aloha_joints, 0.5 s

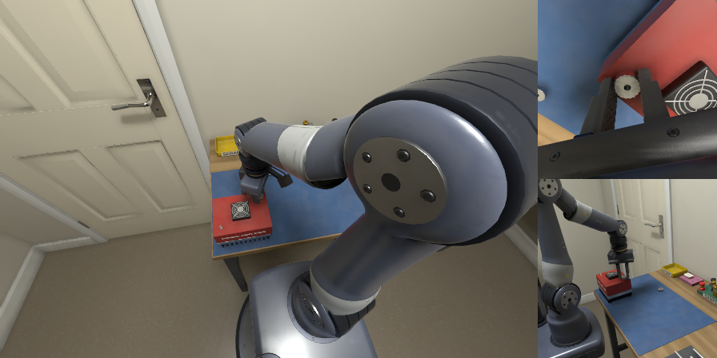R joints -22 10 110 0 59 -40, 347 114 106, 0 0 -100, -88 47 -1, 25. Torso joints 408. Base. Camera 14 141 624, 60 -10 -80, -17 -99 0
[-0.380, 0.173, 1.929, -0.005, 1.037, -0.697, 0.23, 0.408, 0.000, 0.000, 0.000]

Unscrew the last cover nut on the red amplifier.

[-0.378, 0.175, 1.926, -0.005, 1.040, -1.898, 0.17, 0.408, 0.000, 0.000, 0.000]
